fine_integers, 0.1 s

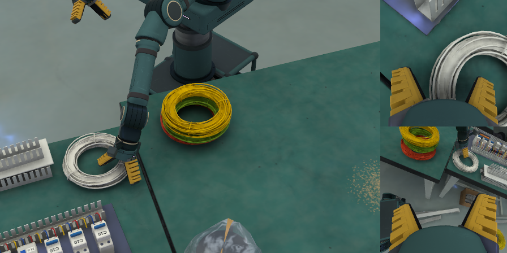R 491 -32 219, 31 69 -66, 93 -8 35, 87. L 790 381 19, 50 5 -86, 10 -100 0, 87. Camera 1498 1326 1443, -51 -47 -72, -67 74 -1
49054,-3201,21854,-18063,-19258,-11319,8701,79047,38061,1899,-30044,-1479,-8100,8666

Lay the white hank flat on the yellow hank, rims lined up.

49037,-3215,21862,-18064,-19258,-11322,8699,79052,38015,1876,-30055,-1483,-8107,4681
